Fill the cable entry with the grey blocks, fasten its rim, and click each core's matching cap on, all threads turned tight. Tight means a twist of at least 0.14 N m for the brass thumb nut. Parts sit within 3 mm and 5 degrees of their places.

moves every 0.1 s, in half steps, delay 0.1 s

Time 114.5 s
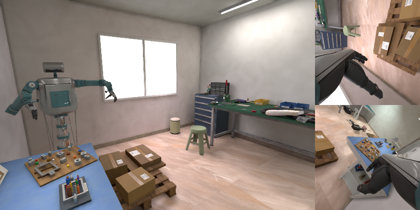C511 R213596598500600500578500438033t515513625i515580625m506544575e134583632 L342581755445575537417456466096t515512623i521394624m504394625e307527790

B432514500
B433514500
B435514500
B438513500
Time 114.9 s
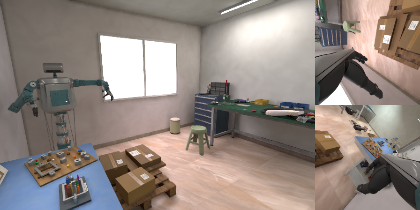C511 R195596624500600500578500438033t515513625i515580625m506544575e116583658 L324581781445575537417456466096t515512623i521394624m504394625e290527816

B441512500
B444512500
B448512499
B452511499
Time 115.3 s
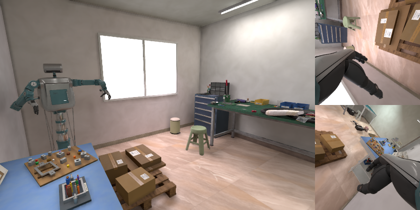C511 R179596647500600500578500438033t515513625i515580625m506544575e100583681 L308581804446575537417457466096t515512623i521394624m504394625e274527838

B457509500
B461508500
B466507500
B472506500
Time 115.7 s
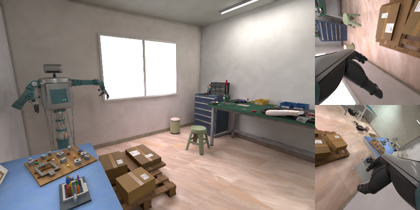C511 R168596664500600500578500438033t515513625i515580625m506544575e088583698 L297581820446575537417457466096t515512623i521394624m504394625e263527855

B477505500
B483504500
B489502500
B494501500
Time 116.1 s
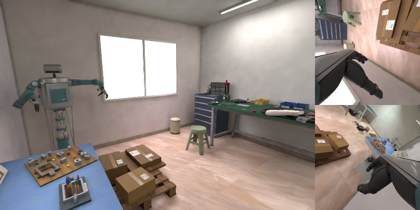C511 R161596673500600500578500438033t515513625i515580625m506544575e082583707 L291581830446575537417457466096t515512623i521394624m504394625e257527864

B496503499
B493510495
B486520490
B478530486
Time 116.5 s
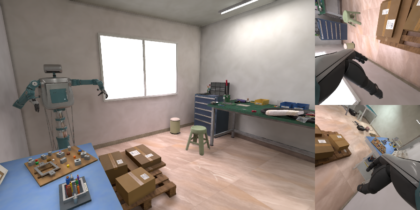C511 R160596675500600500578500437033t515513625i515580625m506544575e081583711 L290581831446575538416457466096t515512623i521394624m504394625e256527866

B472539482
B468545479
B465548478
B464550477
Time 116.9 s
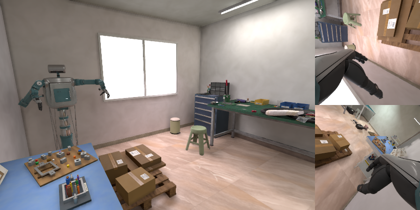C511 R156596694500600500574500433033t515513625i515580625m506544575e079583734 L294581843448575541415457471096t515512623i521394624m504394625e263527880

B465550476
B467548477
B470543480
B474537483
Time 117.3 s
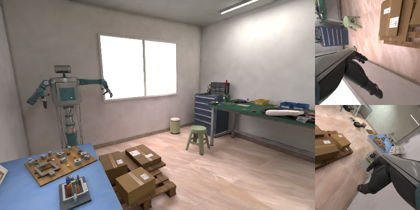C511 R152595721500600500569500428033t515513625i515580625m506544575e079583765 L301581859451575544413457477096t515512623i521394624m504394625e272527897

B479529486
B486519490
B493509495
L498500494502500499500
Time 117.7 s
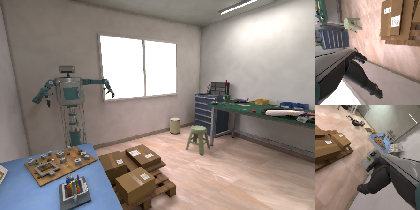C511 R151595737500600499566500425033t515513625i515580625m506544575e079583784 L306581868453575546412456481096t515512623i521394624m504394625e279527908

hold
L499500498
hold
hold
